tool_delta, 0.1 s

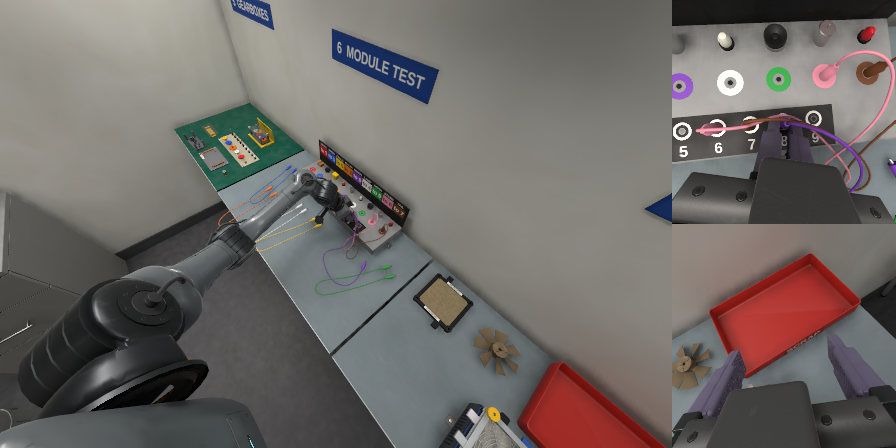R 501 574 -218, 71 67 20, 27 0 -96, 94. L 58 728 552, 44 87 20, 41 0 -91, 11. Base. Head 50 55. Camera 799, 0 82 58, 100 0 0

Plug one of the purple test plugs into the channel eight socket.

R500500500 L495501505500500500489 B500500500
